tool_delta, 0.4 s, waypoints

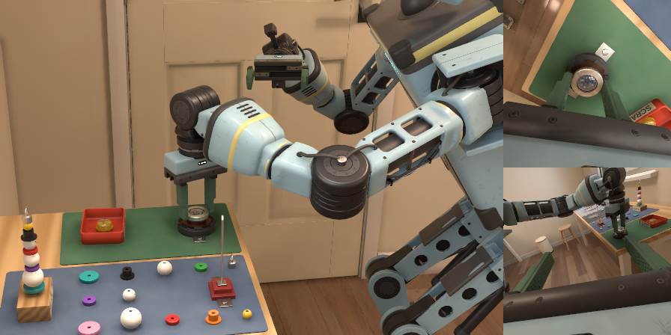R 71 574 1702, -8 7 -99, -100 6 8, 110. L -87 716 1358, 1 100 -1, -83 0 -55, 46. Camera 758, 1 42 91, 100 -3 0

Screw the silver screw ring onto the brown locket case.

L500500507500500500490
